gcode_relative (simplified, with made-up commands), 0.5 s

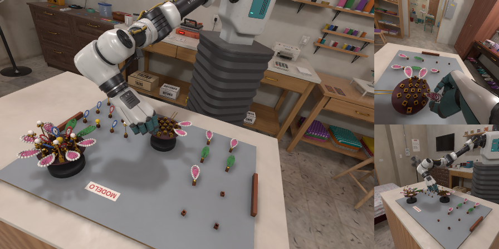R 420 -521 111, -16 33 -93, 87 49 2, 13, tips 15 27 124, 15 66 125, 7 44 71, -10 40 63, -22 39 57. Base. Camera 852 -617 475, -71 36 -60, 33 93 16

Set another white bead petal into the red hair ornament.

G91 G1 X0.1 Y0.2 Z-3.2 A0.0 B0.0 C0.0 S10.2
M100 (thumb) 0.0 -1.0 -0.3
M100 (index) -0.1 1.8 0.0
